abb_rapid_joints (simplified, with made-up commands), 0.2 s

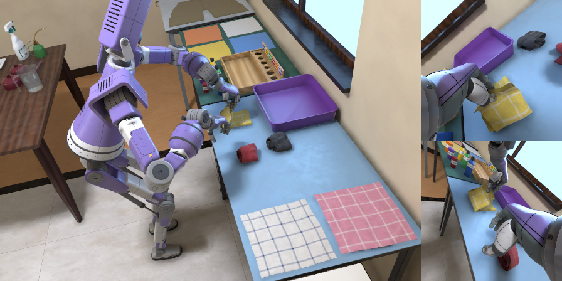R joints 48 59 -36 134 50 -62 15, 411 -141 863, 5 4 -100, 74 67 6, 46, tips 15 16 124, 21 77 125, 4 77 125, -13 78 122. L joints 89 33 -75 110 36 -85 69, 517 49 858, -7 0 -100, -100 5 7, 0, tips 15 -42 123, 21 -55 125, 4 -56 124, -13 -51 122. Torso joints 405. Base. Camera 278 -1318 1876, 6 75 -66, 97 -20 -13
T_ROB_R: MoveAbsJ [48.2,59.0,-35.8,133.6,50.4,-61.7,14.7], v10, fine, tool0;
T_ROB_R: g_MoveTo 46.4;
T_ROB_R: Set_thumb [14.7,15.9,124.3];
T_ROB_R: Set_index [21.2,77.4,125.3];
T_ROB_R: Set_middle [3.9,77.3,125.0];
T_ROB_R: Set_ring [-12.9,77.8,122.0];
T_ROB_L: MoveAbsJ [89.3,32.6,-75.0,109.9,36.2,-84.5,69.4], v10, fine, tool0;
T_ROB_L: g_MoveTo 0.0;
T_ROB_L: Set_thumb [14.7,-41.9,123.5];
T_ROB_L: Set_index [21.0,-54.9,125.3];
T_ROB_L: Set_middle [3.7,-56.4,124.2];
T_ROB_L: Set_ring [-12.8,-51.5,121.9];
Set_torso [404.8];
Set_base [0.0,0.0,0.0];

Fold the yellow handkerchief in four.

T_ROB_R: MoveAbsJ [48.0,58.9,-35.9,133.5,50.3,-61.5,14.6], v10, fine, tool0;
T_ROB_R: g_MoveTo 46.8;
T_ROB_R: Set_thumb [14.8,15.7,124.3];
T_ROB_R: Set_middle [4.0,77.4,125.0];
T_ROB_R: Set_ring [-12.8,78.0,122.0];
T_ROB_L: MoveAbsJ [90.7,30.4,-75.7,102.6,39.6,-81.6,65.6], v150, fine, tool0;
T_ROB_L: g_MoveTo 0.3;
T_ROB_L: Set_thumb [16.8,-53.0,119.3];
T_ROB_L: Set_index [20.3,-46.6,122.2];
T_ROB_L: Set_middle [3.8,-55.1,123.7];
T_ROB_L: Set_ring [-12.8,-51.4,121.8];
Set_torso [405.7];
Set_base [-0.1,0.0,0.0];
